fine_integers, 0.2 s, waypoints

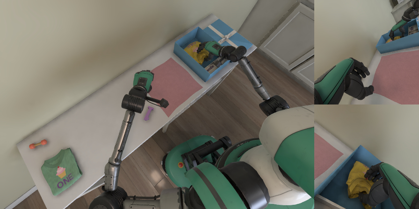R 640 -205 47, 31 8 -95, 92 24 31, 46, tips 15 16 124, 21 77 125, 4 77 125, -13 78 122, -28 80 109. L 538 186 164, 25 -19 -95, -78 54 -32, 30, tips 15 -24 125, 21 -69 126, 4 -70 125, -12 -70 122, -27 -72 109. Base. Camera 236 293 759, 30 -15 -94, -42 -91 1
64010,-20504,4746,17895,23073,3700,4580,1458,1643,12448,2090,7714,12542,352,7731,12531,-1295,7815,12177,-2789,8035,10942,53761,18632,16363,-13725,26362,-4408,3045,1528,-2392,12460,2080,-6921,12551,394,-6953,12531,-1244,-6975,12182,-2700,-7249,10920,0,0,0

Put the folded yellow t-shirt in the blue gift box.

63684,-20550,5284,18093,23331,3217,5204,1458,1443,12448,2090,7914,12542,352,7931,12531,-1295,7915,12177,-2789,8135,10942,53758,18640,16364,-13725,26362,-4410,3032,1506,-2337,12456,2083,-6915,12553,392,-6947,12534,-1247,-6969,12185,-2702,-7232,10920,-1,5,-3
